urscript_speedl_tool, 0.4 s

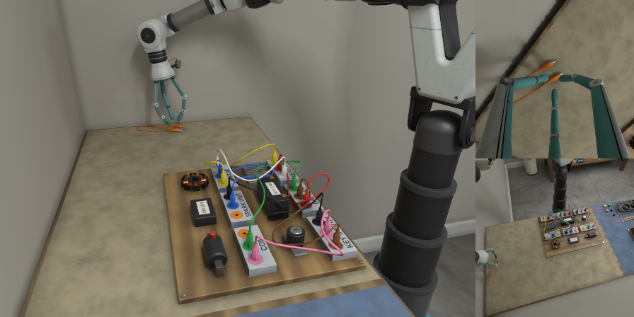R -228 434 1202, 15 99 3, 41 -3 -91, 28, tips 0 -22 199, 15 9 200, -20 11 199. Base. Camera 474, 0 44 90, 100 0 0

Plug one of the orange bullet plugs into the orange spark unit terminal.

speedl(in_tool([-0.006, 0.000, 0.033, -0.02, -0.01, 0.00]), a=5)
rq_move(213)
set_thumb([0.000, 0.000, 0.000])
set_index([0.000, 0.000, 0.000])
set_middle([0.000, 0.000, 0.000])
set_base([0.000, 0.000, 0.000])
